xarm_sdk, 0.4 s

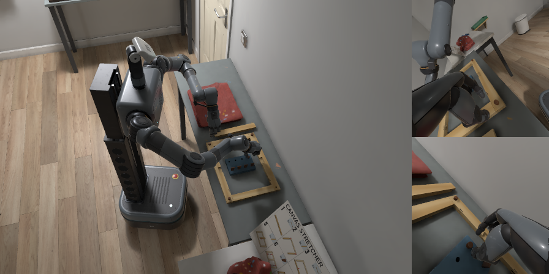R 624 -59 65, 0 1 -100, 83 56 0, 15, tips 16 24 124, 25 68 125, 6 44 75, -13 40 66. L 401 47 104, 0 -1 -100, -32 95 -1, 15, tips 17 -25 124, 25 -68 125, 6 -44 75, -13 -40 67. Base. Camera 429 -1116 1575, -3 61 -79, 100 7 2
right.set_servo_cartesian([624.3, -59.3, 64.6, 179.8, -0.3, 124.3])
right.set_gripper_position(137)
right.move_thumb(16.4, 24.1, 123.9)
right.move_index(25.4, 68.1, 125.1)
right.move_middle(5.6, 44.2, 74.8)
right.move_ring(-13.1, 40.0, 66.3)
left.set_servo_cartesian([400.7, 46.7, 104.0, -179.6, 0.1, -161.4])
left.set_gripper_position(131)
left.move_thumb(16.9, -24.8, 123.9)
left.move_index(25.4, -68.1, 125.4)
left.move_middle(5.6, -44.0, 74.5)
left.move_ring(-13.1, -40.5, 66.7)
base.move(0.0, 0.0, 0.0)

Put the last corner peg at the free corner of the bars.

right.set_servo_cartesian([623.0, -58.7, 40.8, 179.5, 0.2, 124.2])
right.move_thumb(16.5, 24.1, 123.8)
right.move_index(25.2, 68.2, 125.1)
right.move_middle(5.6, 44.2, 74.9)
right.move_ring(-13.1, 40.0, 66.4)
left.set_servo_cartesian([400.8, 46.4, 103.8, -179.6, 0.1, -161.4])
left.set_gripper_position(133)
left.move_thumb(17.6, -24.2, 123.6)
left.move_index(25.4, -67.8, 125.3)
left.move_middle(5.6, -44.0, 74.6)
left.move_ring(-13.1, -40.5, 66.8)
